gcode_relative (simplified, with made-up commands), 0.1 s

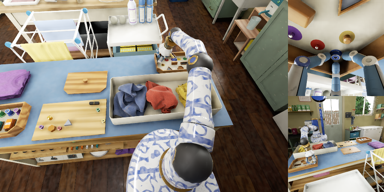R 771 -48 29, 31 20 -93, -12 98 17, 24, tips 0 -22 146, 21 12 145, -12 7 146. Base. Camera 9 144 737, 54 -5 -84, -10 -100 0

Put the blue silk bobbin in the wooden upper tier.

G91 G1 X-0.1 Y-0.5 Z7.2 A0.0 B0.0 C0.0 S25.7
